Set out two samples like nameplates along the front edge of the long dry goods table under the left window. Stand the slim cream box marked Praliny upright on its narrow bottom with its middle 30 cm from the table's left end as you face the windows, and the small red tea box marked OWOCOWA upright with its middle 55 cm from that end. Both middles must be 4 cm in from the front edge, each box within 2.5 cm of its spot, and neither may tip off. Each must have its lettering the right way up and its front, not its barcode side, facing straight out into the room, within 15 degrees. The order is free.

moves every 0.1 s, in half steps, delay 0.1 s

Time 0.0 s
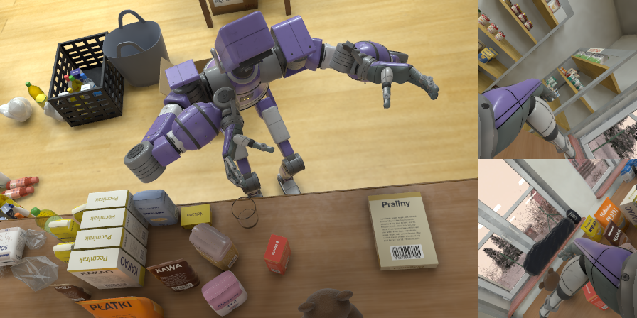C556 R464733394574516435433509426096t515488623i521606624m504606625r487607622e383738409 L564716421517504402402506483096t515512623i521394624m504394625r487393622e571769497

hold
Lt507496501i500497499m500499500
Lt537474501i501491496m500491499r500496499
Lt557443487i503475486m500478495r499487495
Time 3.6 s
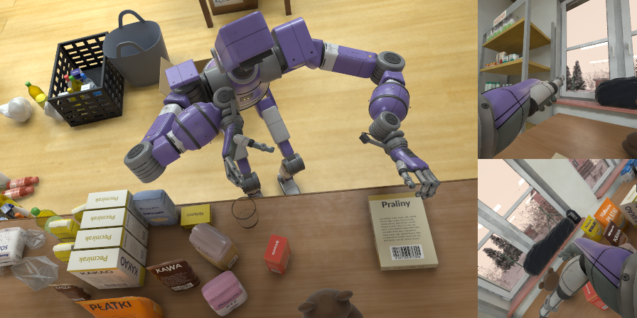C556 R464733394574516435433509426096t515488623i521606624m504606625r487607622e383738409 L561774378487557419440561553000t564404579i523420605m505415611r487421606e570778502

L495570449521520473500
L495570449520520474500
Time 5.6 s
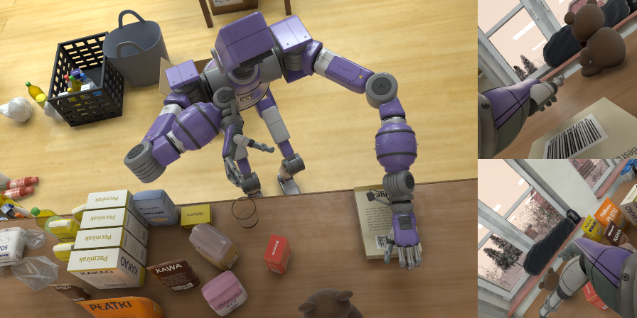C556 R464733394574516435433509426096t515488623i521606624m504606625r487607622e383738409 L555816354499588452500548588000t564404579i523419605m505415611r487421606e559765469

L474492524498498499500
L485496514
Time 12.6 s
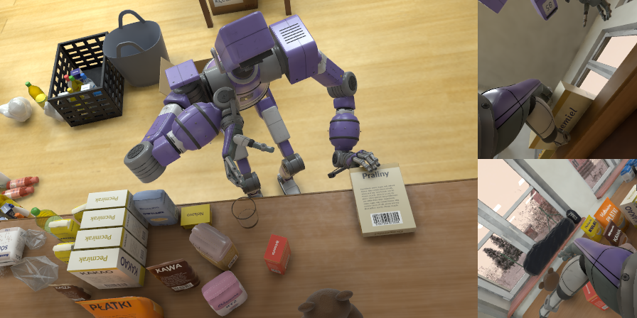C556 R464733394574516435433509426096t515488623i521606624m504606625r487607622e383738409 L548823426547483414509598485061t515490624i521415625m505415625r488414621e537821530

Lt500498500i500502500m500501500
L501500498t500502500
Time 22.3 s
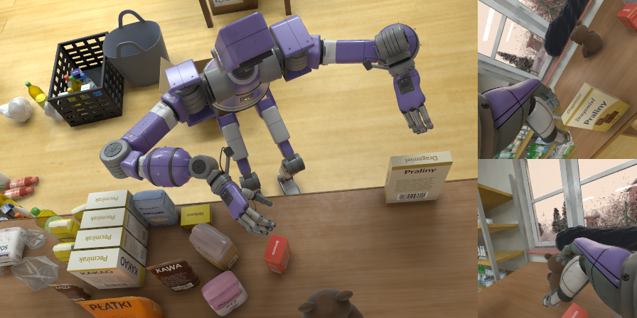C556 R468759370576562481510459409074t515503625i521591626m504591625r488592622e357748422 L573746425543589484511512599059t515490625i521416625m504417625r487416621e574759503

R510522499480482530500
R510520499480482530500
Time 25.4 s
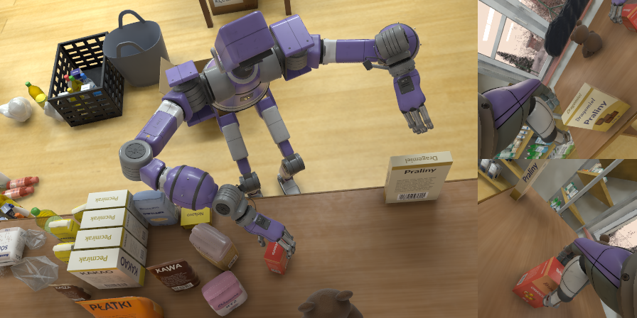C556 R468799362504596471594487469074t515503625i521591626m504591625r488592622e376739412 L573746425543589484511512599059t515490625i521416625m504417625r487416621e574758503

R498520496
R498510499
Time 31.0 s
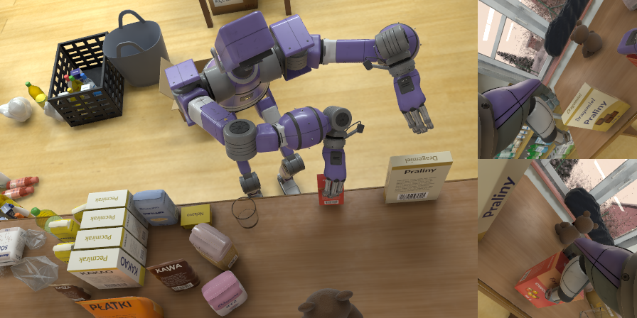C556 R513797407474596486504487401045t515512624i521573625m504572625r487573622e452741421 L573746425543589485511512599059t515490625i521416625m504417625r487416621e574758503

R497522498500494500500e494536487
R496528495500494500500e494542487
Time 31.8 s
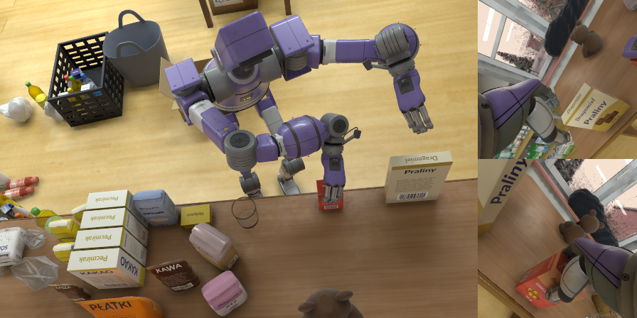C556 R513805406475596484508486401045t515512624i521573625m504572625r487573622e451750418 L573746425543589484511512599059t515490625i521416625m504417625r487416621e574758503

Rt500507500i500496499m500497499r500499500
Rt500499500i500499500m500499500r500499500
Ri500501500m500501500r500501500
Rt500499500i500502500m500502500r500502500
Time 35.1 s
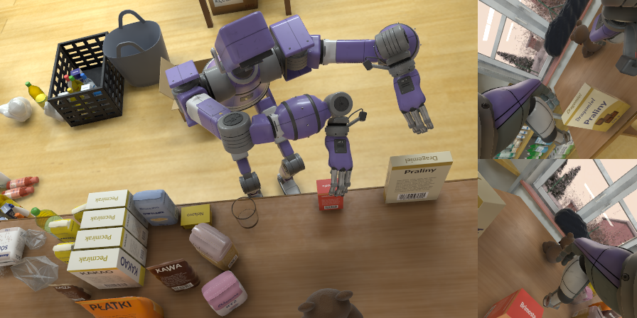C556 R516774399476593471512473404074t515502624i521591625m503591625r487592622e451733422 L573746425543589485511512599059t515490625i521416625m504417625r487416621e574758503

hold
hold
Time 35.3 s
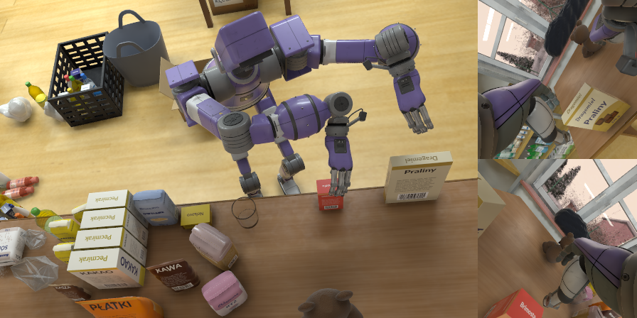C556 R516774399476593471512473404074t515502624i521591625m503591625r487592622e451733422 L573746425543589485511512599059t515490625i521416625m504417625r487416621e574758503

hold
hold
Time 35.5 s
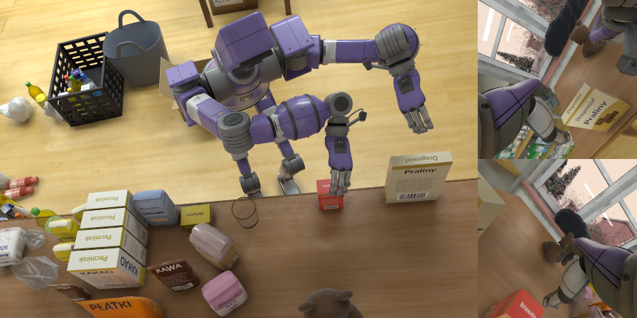C556 R516774399476593471512473404074t515502624i521591625m503591625r487592622e451733422 L573746425543589485511512599059t515490625i521416625m504417625r487416621e574758503

done
